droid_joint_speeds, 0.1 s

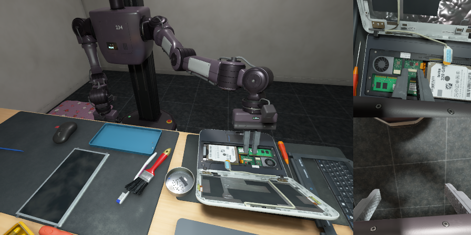R joints 14 -7 -37 91 10 -106 28, 442 32 611, 0 0 -100, 0 100 0, 110. L joints 71 34 25 29 23 -83 120, 628 671 810, 35 8 -93, 10 -99 -4, 13. Torso joints 523. Camera 1022 550 1227, -75 -20 -63, -23 97 -4

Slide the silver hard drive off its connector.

[0.00, 0.00, 0.00, 0.00, 0.00, 0.00, 0.00, 0.00, 0.03, 0.00, 0.03, -0.15, -0.06, 0.13, 0.05, 0.88, 0.000]
